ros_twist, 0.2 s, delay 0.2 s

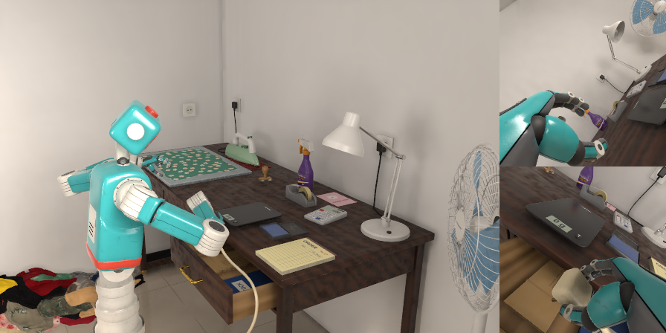R 343 4 179, -3 42 -91, 100 0 -4, 31, tips 8 10 82, 15 50 83, 3 51 82, -6 28 37, -14 27 34. L 290 301 316, 67 -32 -67, -61 28 -74, 37, tips 10 -8 82, 15 -54 83, 4 -54 83, -6 -27 44, -14 -26 39. Camera -281 -1344 832, 48 83 -28, 87 -50 0

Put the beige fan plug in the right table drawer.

right_twist: {linear: {x: 0.004, y: 0.077, z: -0.175}, angular: {x: -0.59, y: 0.18, z: 0.03}}
right_gripper: {position: 0.016}
right_thumb: {thumb_x: 0.000, thumb_y: 0.000, thumb_z: 0.000}
right_index: {index_x: 0.000, index_y: 0.000, index_z: 0.000}
right_middle: {middle_x: 0.000, middle_y: 0.000, middle_z: 0.000}
right_ring: {ring_x: 0.000, ring_y: 0.000, ring_z: 0.000}
right_little: {little_x: 0.000, little_y: 0.000, little_z: 0.000}
left_twist: {linear: {x: 0.000, y: 0.000, z: 0.000}, angular: {x: 0.00, y: 0.00, z: 0.00}}
left_gripper: {position: 0.037}
left_thumb: {thumb_x: 0.000, thumb_y: 0.000, thumb_z: 0.000}
left_index: {index_x: 0.000, index_y: 0.000, index_z: 0.000}
left_middle: {middle_x: 0.000, middle_y: 0.000, middle_z: 0.000}
left_ring: {ring_x: 0.000, ring_y: 0.000, ring_z: 0.000}
left_little: {little_x: 0.000, little_y: 0.000, little_z: 0.000}
